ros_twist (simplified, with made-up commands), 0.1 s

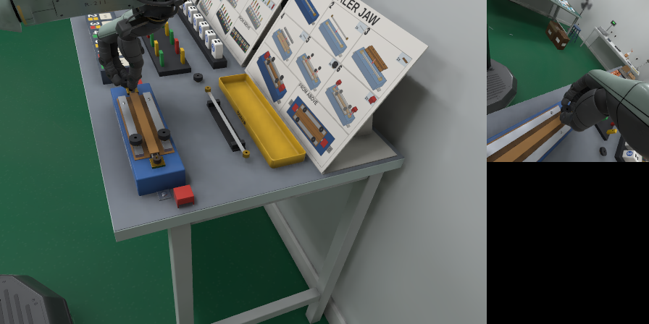R 567 43 906, 0 0 -100, -39 92 0, 13, tips 19 42 148, 30 74 149, 7 74 149, -13 52 67. Base. Camera 375 -690 1361, 42 61 -68, 86 -51 7

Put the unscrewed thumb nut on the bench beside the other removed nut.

twist: {linear: {x: 0.068, y: 0.053, z: 0.000}, angular: {x: -0.01, y: 0.02, z: -1.13}}
gripper: {position: 0.000}
thumb: {thumb_x: 0.005, thumb_y: 0.027, thumb_z: -0.016}
index: {index_x: -0.004, index_y: -0.015, index_z: -0.010}
middle: {middle_x: 0.000, middle_y: -0.016, middle_z: -0.006}
ring: {ring_x: 0.000, ring_y: 0.000, ring_z: 0.000}
cmd_vel: {linear: {x: 0.000, y: 0.000}, angular: {z: 0.00}}
